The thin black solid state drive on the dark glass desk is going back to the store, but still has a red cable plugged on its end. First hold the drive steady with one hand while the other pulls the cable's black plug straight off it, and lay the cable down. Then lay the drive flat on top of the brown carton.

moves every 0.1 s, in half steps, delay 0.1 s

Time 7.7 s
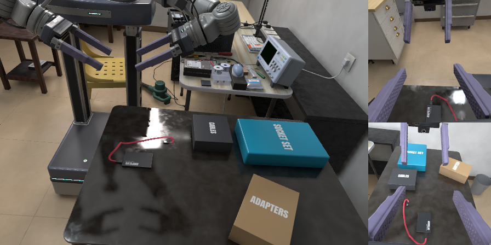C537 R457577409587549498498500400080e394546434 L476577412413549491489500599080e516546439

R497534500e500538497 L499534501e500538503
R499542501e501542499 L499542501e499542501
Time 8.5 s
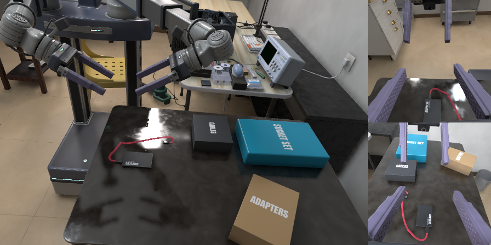C537 R457597409587550498498500400080e394566434 L476597412414550491489500599080e515566439

R499552501501500496500e501546499 L499552501e499546501
R499550501e501546499 L499552501e497546503
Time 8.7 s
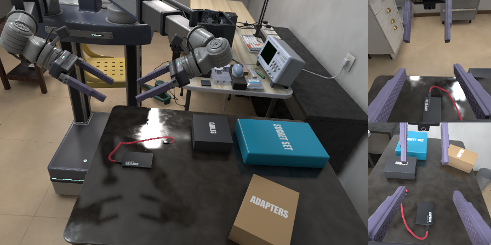C537 R457601409587550498498500400080e394568434 L476601412414550491489500599080e515568439

R500550500e501546499 L499550501e499546501
R499550499e501546499 L499550501e499546501
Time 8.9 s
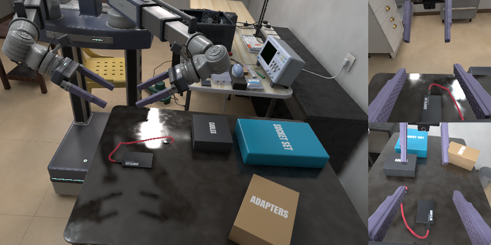C537 R457606409587550498498500400080e394573434 L476606412414550491489500599080e515573439

R499552501e500546500 L499550501e499546501
R499552501e500546500 L497552500e499546501
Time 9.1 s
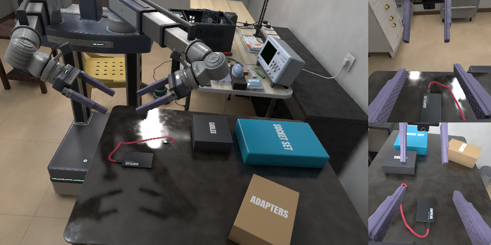C537 R457611409586550498498500400080e394578434 L476611413414550491489500599080e515578439

R499552501e500548500 L497552500e499548501
R497548500e500548500 L499548501e499548501
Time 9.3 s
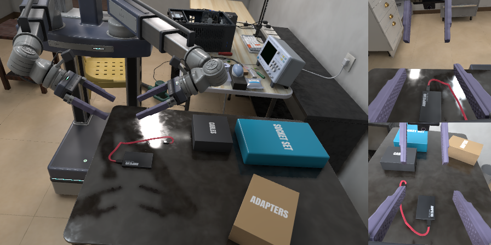C537 R457616409586550499498500400080e394583434 L476616412414550491489500599080e515583439

R499548501e500546500 L500548500e501546501
R499548501e500546500 L500548500e501546501
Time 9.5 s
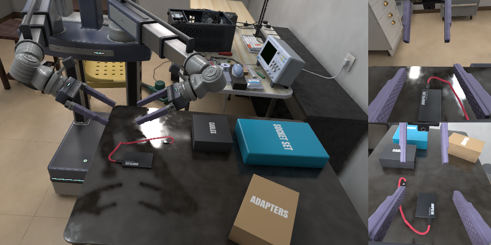C537 R457621409587550498498500400080e394588434 L476621413414550491489500599080e515588439

R499550501e500546500 L499550501e499546501
R497552500e501546499 L499552501e497546503
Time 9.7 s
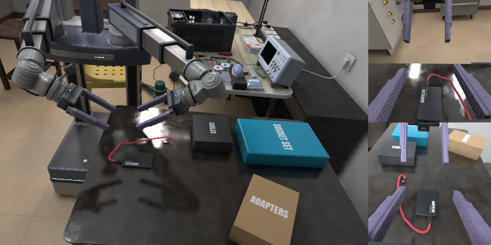C537 R457626409587550498498500400080e394593434 L476626412414550491489500599080e515593439

R497552500e501548499 L499552501e499548501
R500552500e501546499 L497552500e499546501
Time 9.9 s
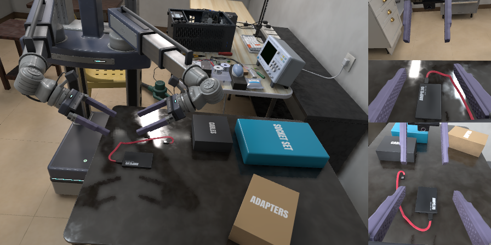C537 R457631409586550498498500400080e394598434 L476631413414550491489500599080e515598439

R500550500e500548500 L497548500e499548501
R499550501e500548500 L499548501e499548501
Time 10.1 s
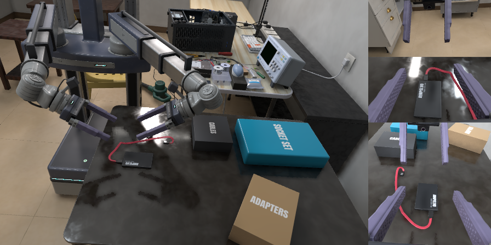C537 R457636409586550499498500400080e394603434 L476636412414550491489500599080e515603439

R499550501e500546500 L500550500e500546503
R499550501e500548500 L500552500e499548501
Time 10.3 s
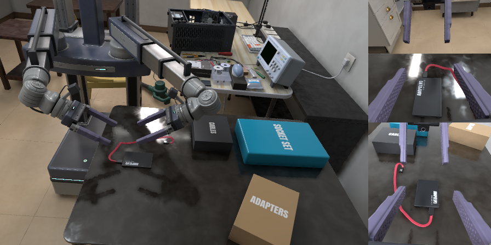C537 R457641409587550498498500400080e394608434 L476641413414550491489500599080e515608439

R499552501e501548499 L499552501e499548501
R497550500e500546500 L499550501e499546501
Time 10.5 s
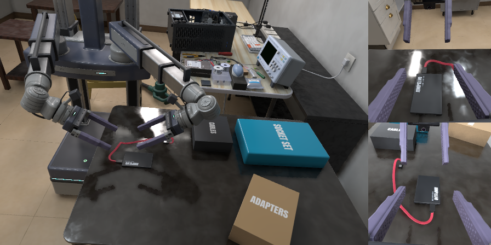C537 R457647409587550498498500400080e394616434 L476647412414550491489500599080e515616439

R497548500e500546500 L499548501e499546501
R500542500e499546499 L500542500e501546501
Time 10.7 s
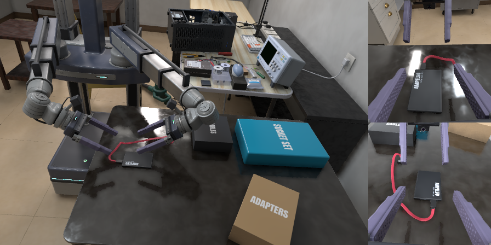C537 R456651409587550498498500400080e394618434 L476651413414550491489500599080e515618439

R500534500e497542500 L500532500e503542503
R499522501e497530500 L497522500e501530501
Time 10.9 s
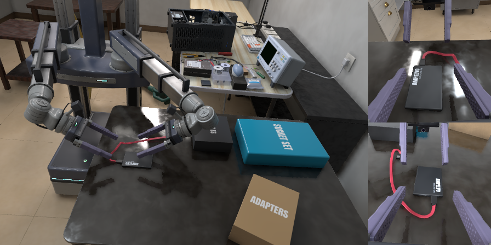C537 R457655409587549499498500400080e394623434 L476655412413549491489500599080e516623439

R499512501e499516501 L497512500e499516501
hold
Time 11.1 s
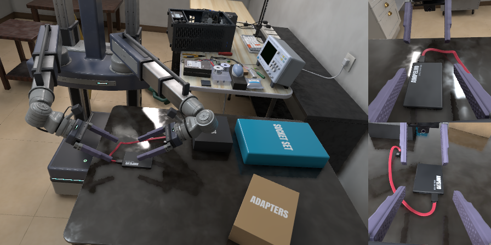C537 R457658409587548498498500400080e394627434 L476658412413548491489500599080e516627439

hold
L499498501
hold
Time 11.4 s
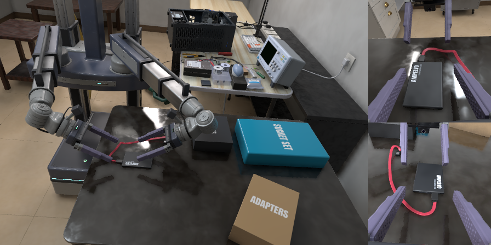C537 R457658409587549498498500400080e394627434 L476658412413549491489500599080e516627439

hold
R500500500499500501460 L497502497500500497500
R501502499499500501460 L497508494500504494500
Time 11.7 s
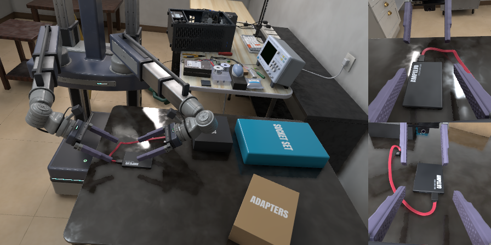C537 R457658409587549498498500400080e394627434 L475658412413549491489500599080e516627439

R504506496499500504460 L495518490501508490500
R507510493500500506500 L495524488502510486500
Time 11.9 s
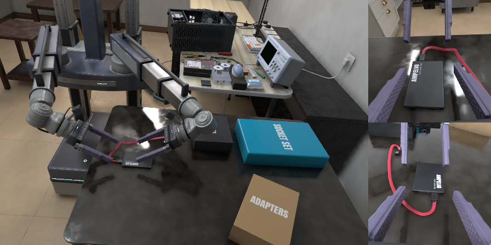C537 R457659409587549498498500400075e394627434 L475659412414551492491500600080e515627438

R511514491500498508466 L495526488501512484500
R514516491500498508500 L494524492499510486500
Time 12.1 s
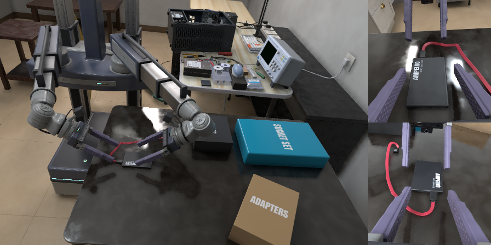C537 R458660408586552498498500400057e396627433 L475662410417555496495500600080e514627435

R514516491499500510500 L496518496499508489500
R510514492500500508500 L497514500500506492500
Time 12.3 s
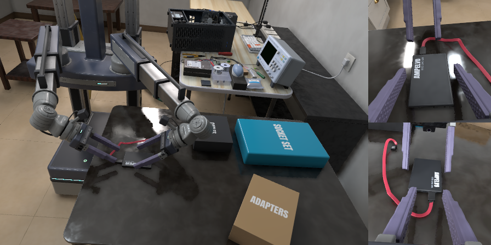C537 R460662407583555499499500400036e399627431 L474665409420560499499500600080e511627432

R505508494500500506500 L497508500500504494500
R503504497500500503500 L497504500501502496500
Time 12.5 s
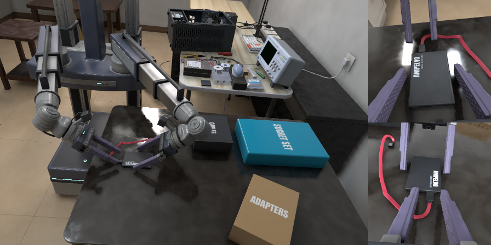C537 R460663406582557499499500400036e400627431 L474666409421561500500500600080e511627431

hold
hold
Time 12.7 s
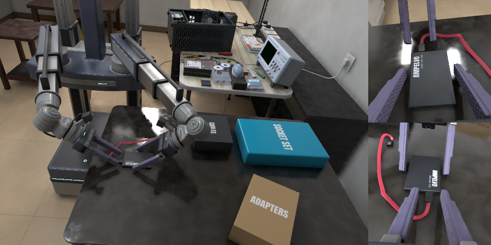C537 R461664406582558499499500400036e401627430 L474667409422562501501500600080e510627431

L499498501
L499498501500500500478
R500498500
hold
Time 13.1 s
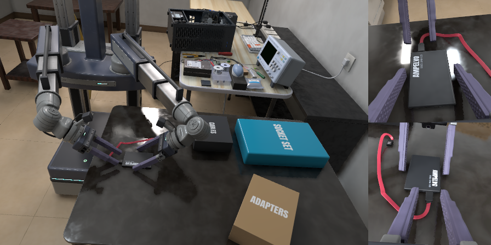C537 R461664406582558499499500400036e401627430 L474667409422562501501500600080e510627431

hold
hold
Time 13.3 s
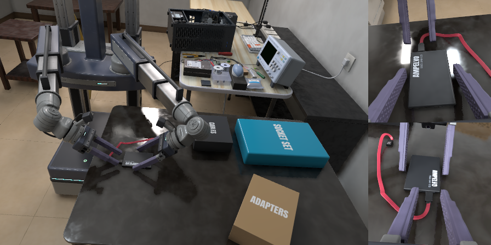C537 R461664406582558499499500400036e401627430 L474667409422562501501500600074e510627431

R499498501
hold
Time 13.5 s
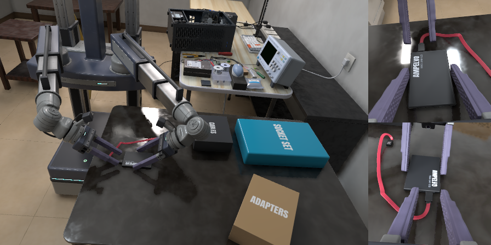C537 R461664406582558499499500400036e401627430 L474667409422562501501500600069e510627431

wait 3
R501504501500500503500
R504508501500500506488
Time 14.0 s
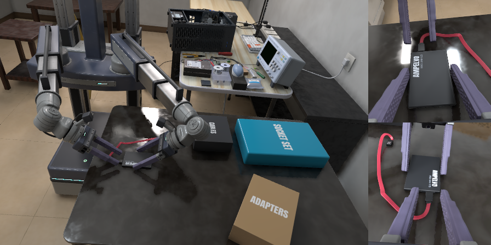C537 R461664406582558499499500400036e401627430 L474667409422562501501500600069e510627431

R507510501499500507500
R507510501499500507500
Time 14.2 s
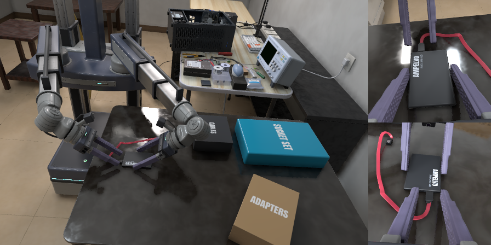C537 R461665406581559499499500400036e402627430 L474667409422562501501500600069e510627431

R504506501
R500502500
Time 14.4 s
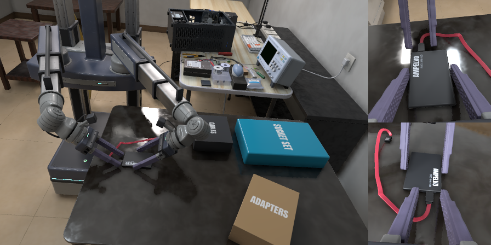C537 R462666406579561499499499400032e404627430 L474667409422562501501500600069e510627431

hold
R497498500500500500476
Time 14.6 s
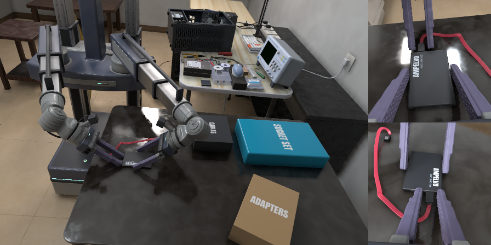C537 R463666406578562499499499400024e404627430 L474667409422562501501500600069e510627431

hold
hold
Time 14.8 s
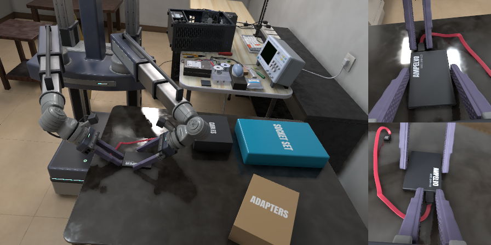C537 R462666406578562499499500400013e404627430 L474667410422562501501500600069e510627431

hold
hold
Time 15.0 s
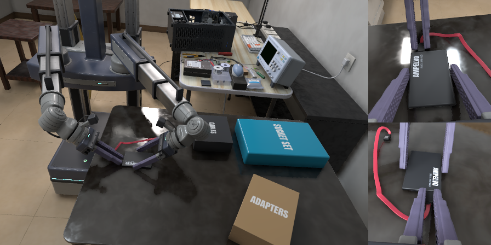C537 R462666406578562499499499400012e404627430 L474667409422562501501500600069e510627431

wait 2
R496498502
R490498502
R486498501
R480498501
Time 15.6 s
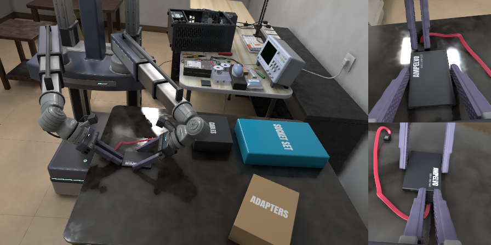C537 R462666406578562499499499400012e404627430 L474667410422562501501500600069e510627431

R480498501
R477498501
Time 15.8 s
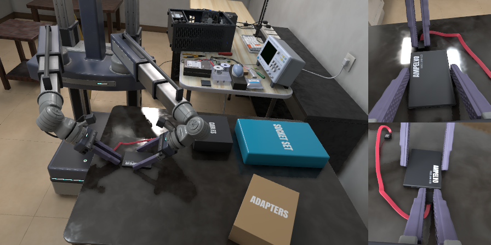C537 R460666406578562499499499400012e402627430 L474667409422562501501500600069e510627431

R475498501
R475498501
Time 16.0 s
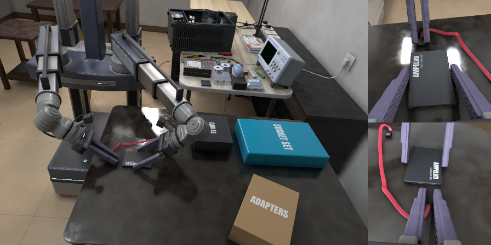C537 R458666406578562499499500400012e400627430 L474667409422562501501500600069e510627431

R482498500500500500522
R492498500
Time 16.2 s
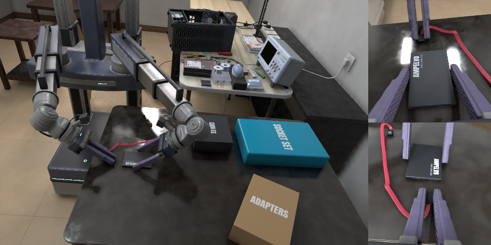C537 R455666406578562499499500400012e397627430 L474667409422562501501500600069e510627431

hold
R499498501
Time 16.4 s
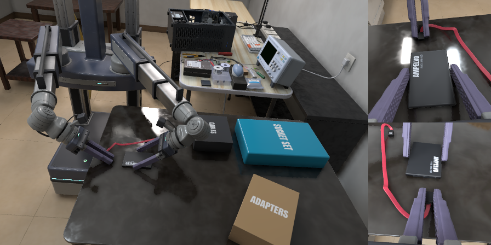C537 R455666406578562499499500400012e397627430 L474667409422562501501500600069e510627431

hold
hold
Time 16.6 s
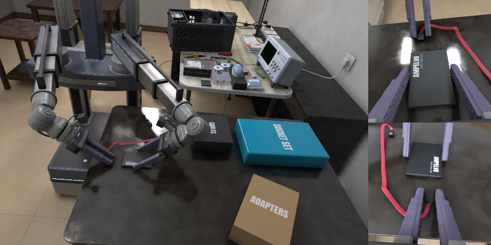C537 R455667406578562499499500400028e397627430 L474667409422562501501500600069e510627431

hold
hold
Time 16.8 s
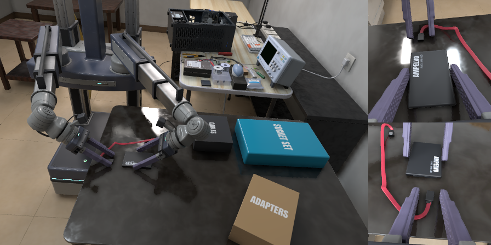C537 R454667406578562499499500400034e397627430 L474667409422562501501500600069e510627431

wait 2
R499494501 L499494501
R499480501e500484500 L499480501e500484500
R499464501e500466500 L499462501e500466500
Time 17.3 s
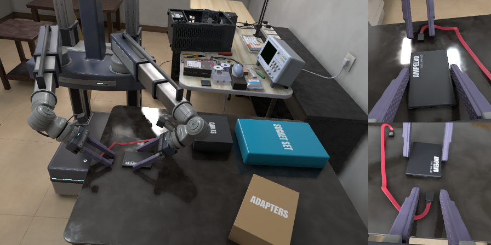C537 R454665406578562499499500400034e397626431 L474666409422562501501500600069e510626431

R500448500e499456499 L500448500e503456500
R500440500e497452500 L500440500e506452500
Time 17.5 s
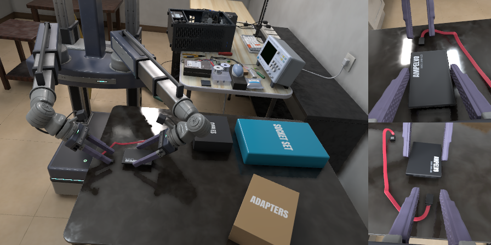C537 R454662406578562499499500400034e397624431 L474662410422562501501500600069e510624431

R499438501e494452500 L500438500e506452500
R499442501e497452500 L499444501e501452501
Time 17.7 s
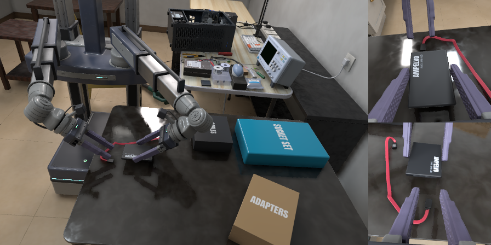C537 R455656406579561499499500400034e397619430 L474656409421561501501500600069e511619431

R499454501e503454500 L499456501e496454502
R500474500e504470498 L497472500e494470500
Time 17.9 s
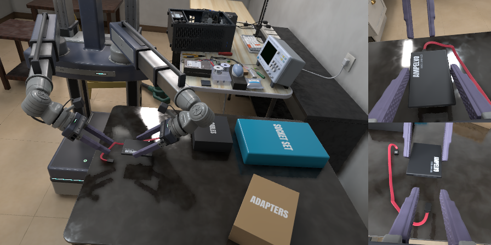C537 R455651406579561499499500400034e397614431 L474651409421561501501500600069e511614431

hold
hold
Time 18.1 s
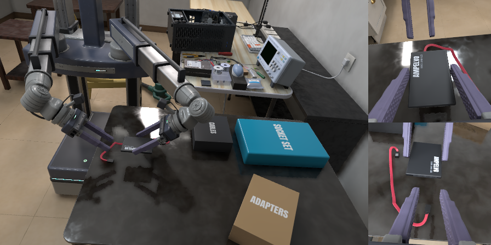C537 R455649406578562499499500400034e397610430 L474649409422562501501500600069e510610430

hold
hold
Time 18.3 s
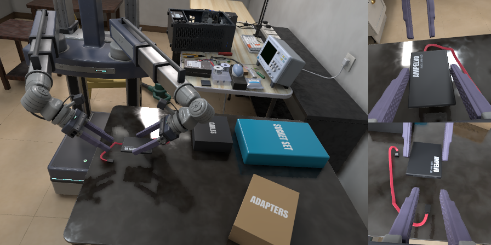C537 R455649406578562499499500400034e397610430 L474649409422562501501500600069e510610430

L508496497499498501500
L519494491497492503500
L540488480499486504500
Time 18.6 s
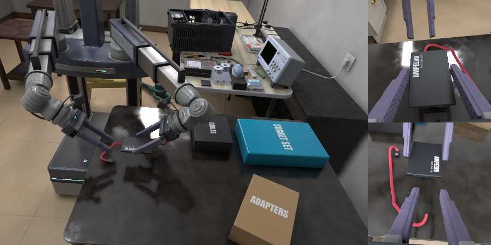C537 R455649406578562499499500400034e397610430 L475649409421562500500500600069e512610431

L559484470499480507500
L581482458498474509500
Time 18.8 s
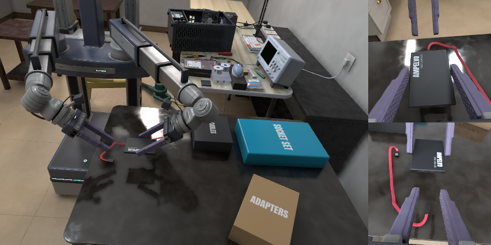C537 R455649406578562499499500400034e397610430 L480648406420560495494500600069e518610431

L594480450498468509500
L603480445498464509500
